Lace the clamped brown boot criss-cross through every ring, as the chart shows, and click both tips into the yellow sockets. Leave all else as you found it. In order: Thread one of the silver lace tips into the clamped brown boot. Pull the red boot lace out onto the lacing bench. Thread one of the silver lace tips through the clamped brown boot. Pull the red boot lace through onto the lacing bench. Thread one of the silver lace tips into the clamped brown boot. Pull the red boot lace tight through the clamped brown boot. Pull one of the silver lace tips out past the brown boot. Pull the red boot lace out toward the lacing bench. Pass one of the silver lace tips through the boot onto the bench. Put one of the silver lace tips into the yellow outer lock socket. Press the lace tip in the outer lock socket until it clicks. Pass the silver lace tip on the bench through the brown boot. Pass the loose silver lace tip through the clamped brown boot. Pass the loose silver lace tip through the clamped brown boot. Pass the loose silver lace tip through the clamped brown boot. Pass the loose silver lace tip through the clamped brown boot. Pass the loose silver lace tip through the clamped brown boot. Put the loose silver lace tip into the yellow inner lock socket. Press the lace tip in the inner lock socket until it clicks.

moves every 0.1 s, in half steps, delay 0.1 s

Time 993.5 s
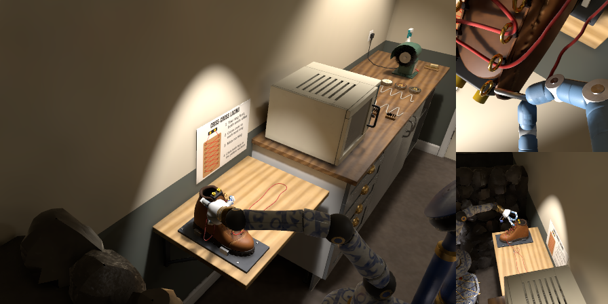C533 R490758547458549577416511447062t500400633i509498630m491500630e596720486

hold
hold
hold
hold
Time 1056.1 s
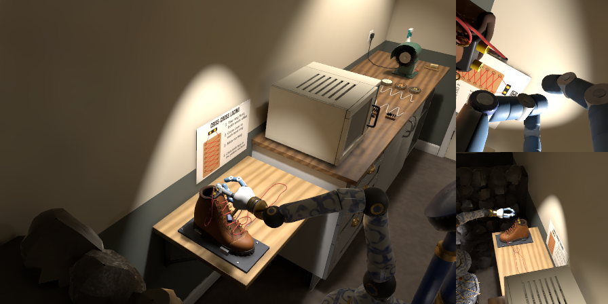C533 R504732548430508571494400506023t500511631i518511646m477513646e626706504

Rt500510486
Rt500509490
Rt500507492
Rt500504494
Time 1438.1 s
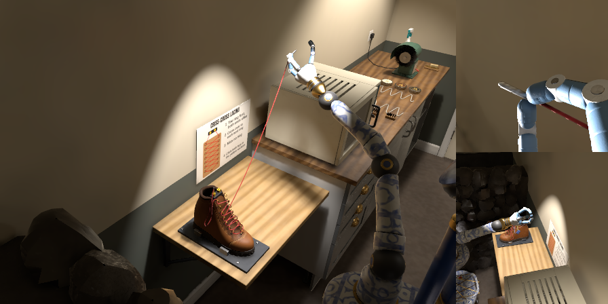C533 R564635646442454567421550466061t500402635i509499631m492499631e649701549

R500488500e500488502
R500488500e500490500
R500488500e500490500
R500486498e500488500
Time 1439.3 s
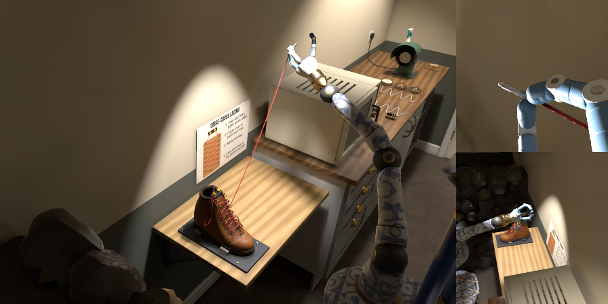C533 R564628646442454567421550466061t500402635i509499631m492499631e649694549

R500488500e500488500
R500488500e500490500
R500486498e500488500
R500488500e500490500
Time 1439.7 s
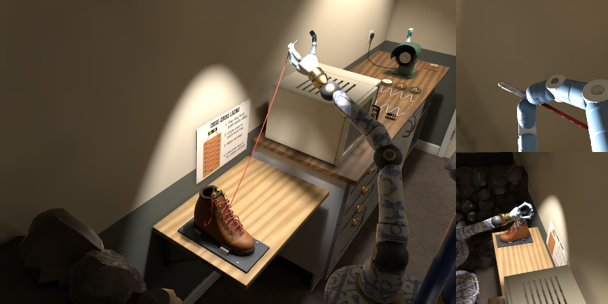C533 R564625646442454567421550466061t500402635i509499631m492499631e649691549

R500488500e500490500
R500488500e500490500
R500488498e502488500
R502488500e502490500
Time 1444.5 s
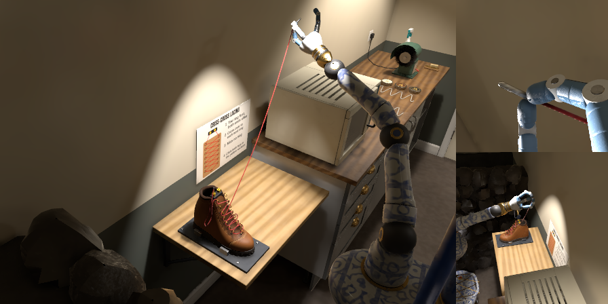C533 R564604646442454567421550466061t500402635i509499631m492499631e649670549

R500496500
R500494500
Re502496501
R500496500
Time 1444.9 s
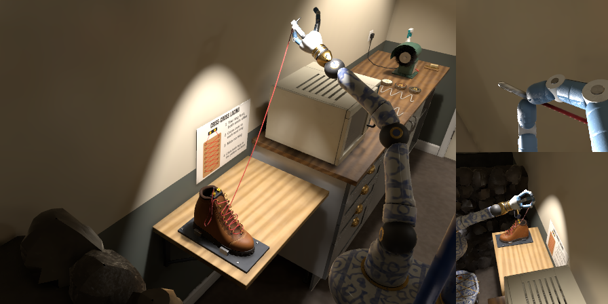C533 R564603646442454567421550466061t500402635i509499631m492499631e648669549

hold
R500498500
R500496500
hold
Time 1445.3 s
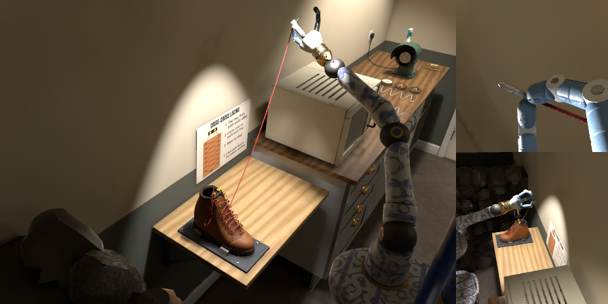C533 R564602646442454567421550466061t500402635i509499631m492499631e648668549

Re504496501
R500498500
hold
R500498500
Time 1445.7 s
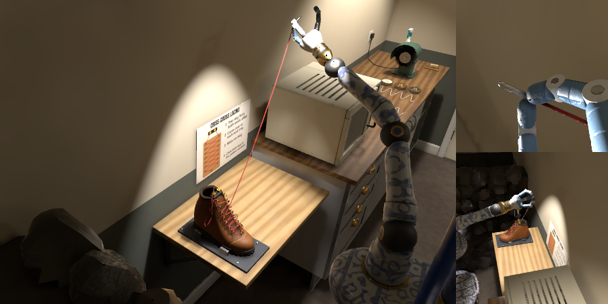C533 R564602646442454567421550466061t500402635i509499631m492499631e649668549

hold
hold
hold
hold
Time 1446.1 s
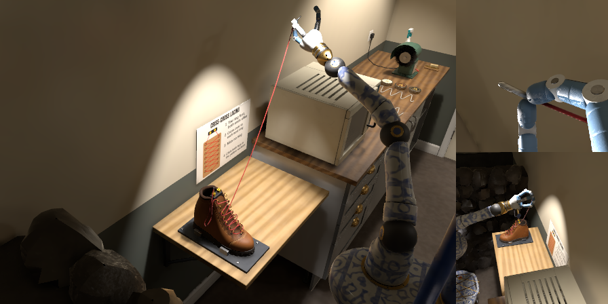C533 R564602646442454567421550466061t500402635i509499631m492499631e648668549

hold
hold
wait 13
R502496500
R504492501
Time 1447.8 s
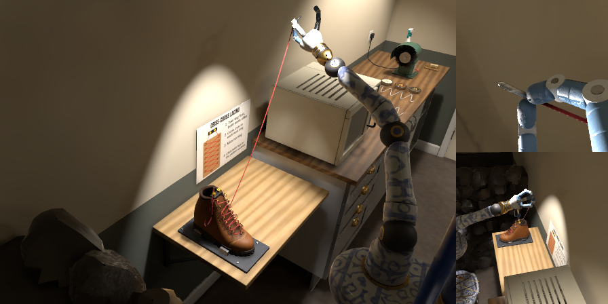C533 R564602646442454567421550466061t500402635i509499631m492499631e648668549

R506492501
R506494501
R509492502
R507492503
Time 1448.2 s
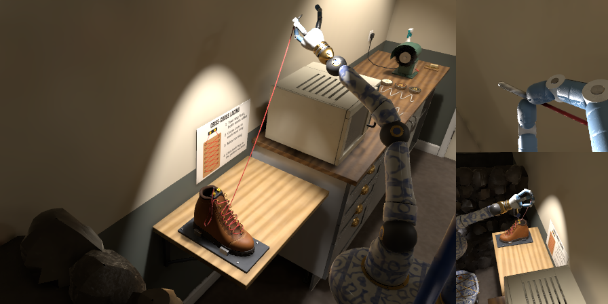C533 R565600646442454567421550466061t500402635i509499631m492499631e648667549

R506492501
R506492501
R506492501
R507492503
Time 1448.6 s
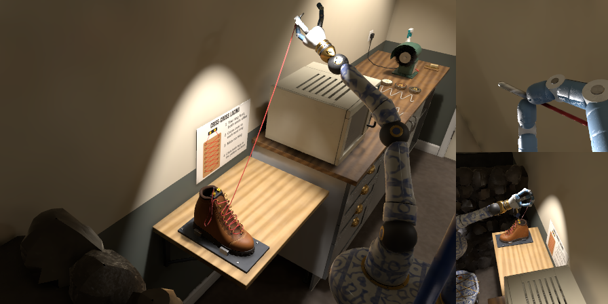C533 R567599646442454567421550465061t500402635i509499631m492499631e648667549

R507492503
R506492501
R506494501
R506492501
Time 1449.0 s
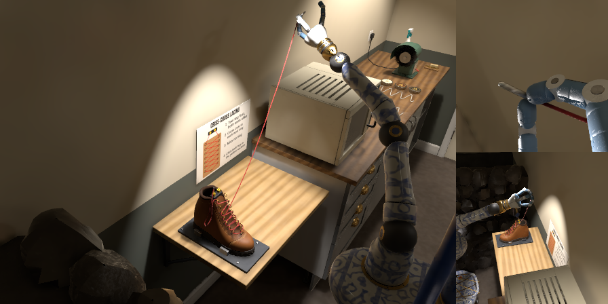C533 R568597647442454567421550465061t500402635i509499631m492499631e647667548

R507492503
R506492501
R506494501
R507492503
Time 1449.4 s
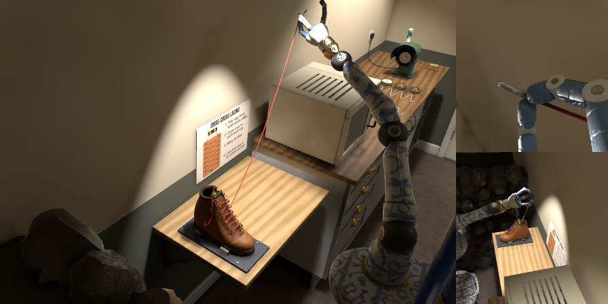C533 R569596647442454567421550465061t500402635i509499631m492499631e646667548

hold
hold
hold
hold
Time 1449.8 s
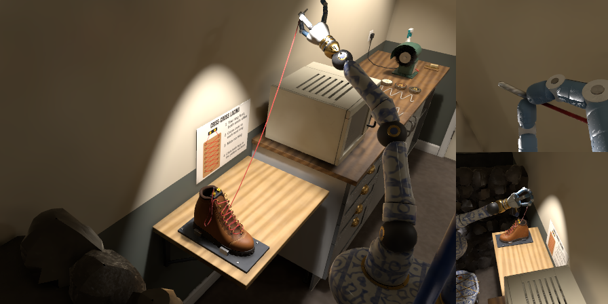C533 R570595647442454567421550466061t500402635i509499631m492499631e646667548

hold
hold
R502498500
hold
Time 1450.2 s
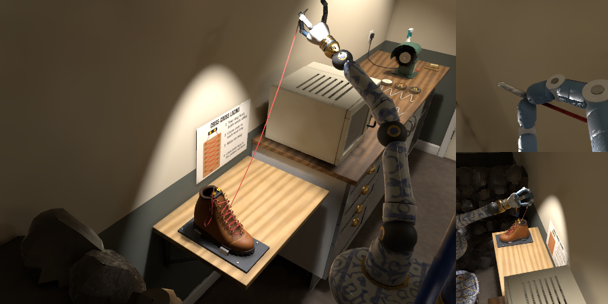C533 R570595647442454567421550466061t500402635i509499631m492499631e646667548

R502498500
hold
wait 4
R494508499
R485516497
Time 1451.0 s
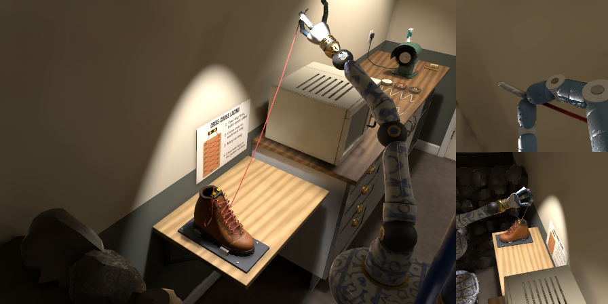C533 R570595647442454567421550466061t500402635i509499631m492499631e646667548

R475524498
R471526499
R473524498
R479520497
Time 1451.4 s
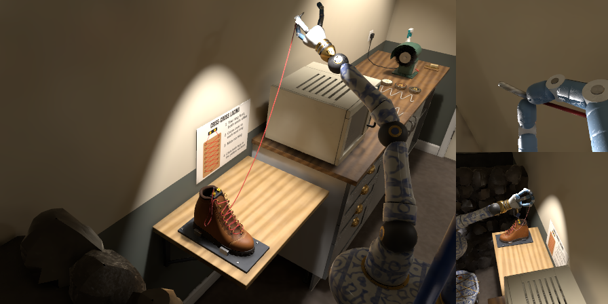C533 R566599647442454567421550466061t500402635i509499631m492499631e647668549

R489512498
R496504499
hold
hold
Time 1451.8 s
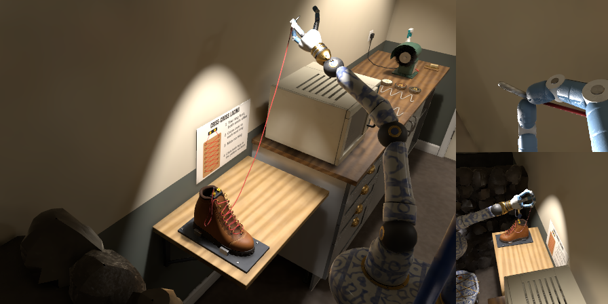C533 R563602647442454567421550466061t500402635i509499631m492499631e647668550

hold
hold
R500502500
R500510500e500512500
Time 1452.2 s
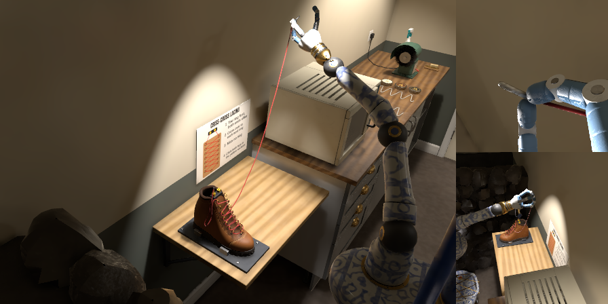C533 R563602646442454567421550466061t500402635i509499631m492499631e647668549

R500520500e498524500
R500530500e498534500
R500538500e500540500
R500548500e504544501
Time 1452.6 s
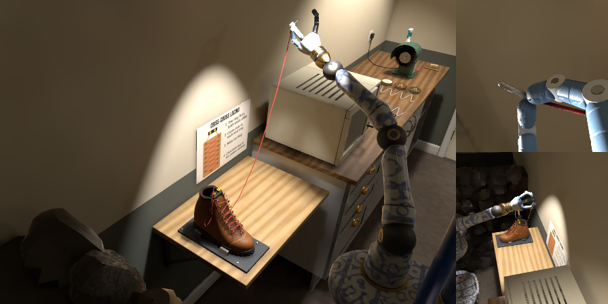C533 R563606647442454567421550465061t500402635i509499631m492499631e647672550

R500556500e511546502
R500550500e507546503
R502542500e502544501
R500540500e500542500
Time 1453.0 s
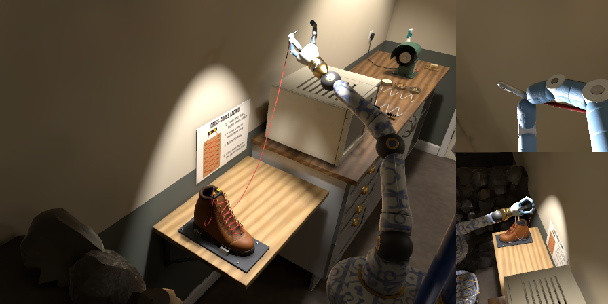C533 R563617647442454567421550466061t500402635i509499631m492499631e648682550

R500540500e498540500
R500542500e500542500
R500544500e502544500
R500542500e500544500
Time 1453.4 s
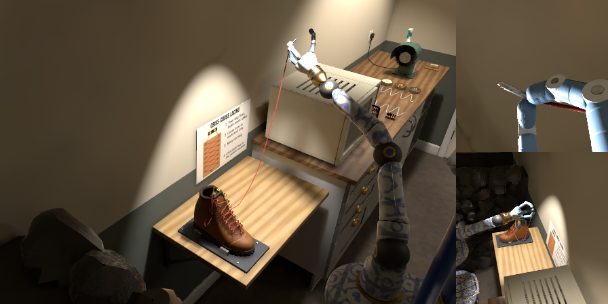C533 R563625646442454567421550466061t500402635i509499631m492499631e648690550

R500538500e498542499
R500542500e500542500
R502542500e500542500
R502542500e500544500
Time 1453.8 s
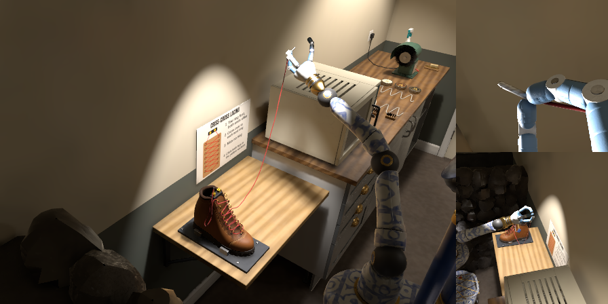C533 R563634646442454567421550466061t500402635i509499631m492499631e648699550

R500542498e498544500
R498544500e498544500
R500544500e500544500
R500544500e500544500
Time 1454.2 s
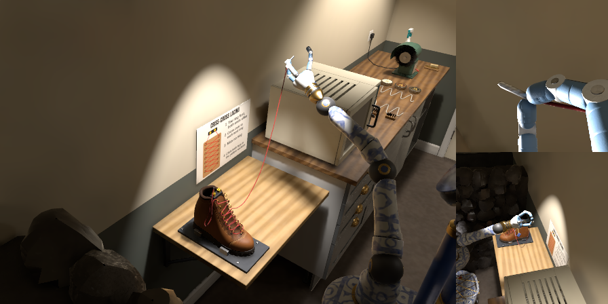C533 R563643647442454567421550466061t500402635i509498631m492499631e648708550

R502544500e500544500
R500542500e498544500
R500542500e498544500
R500544500e500544500
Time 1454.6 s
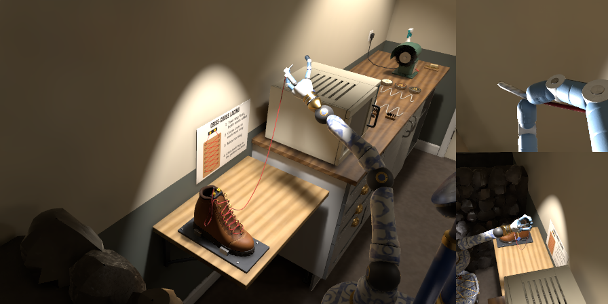C533 R563652647442454567421550466061t500402635i509498631m492499631e648718550

R500540500e498542499
R500532500e491540498
R500522498e489532498
R500514500e496518499
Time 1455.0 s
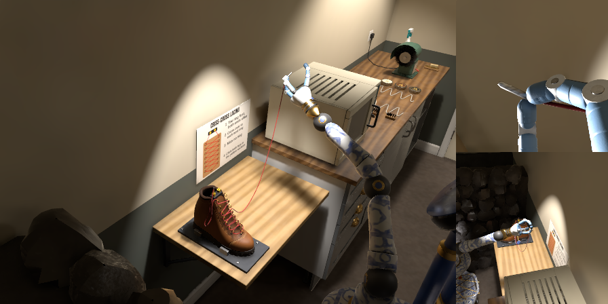C533 R563661647442454567421550466061t500402635i509498631m492499631e647726550

Re500506500
hold
hold
hold
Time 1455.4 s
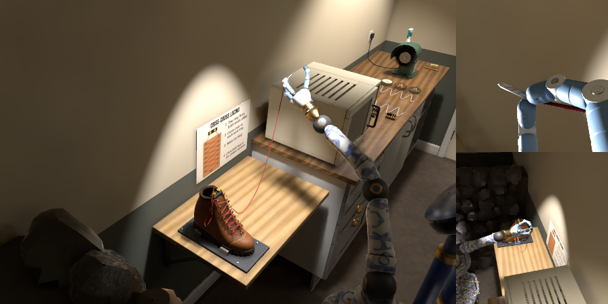C533 R563662647442454567421550466061t500402635i509498631m492499631e647729550

hold
hold
hold
hold
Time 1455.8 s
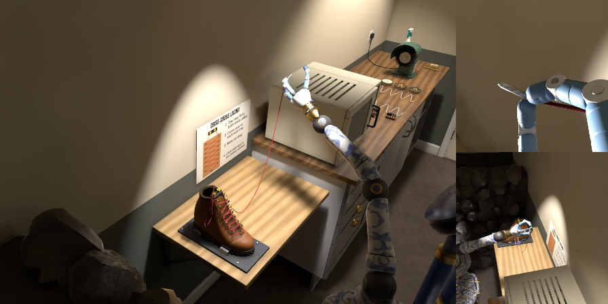C533 R563662647442454567421550466061t500402635i509498631m492499631e647729550

hold
hold
hold
hold
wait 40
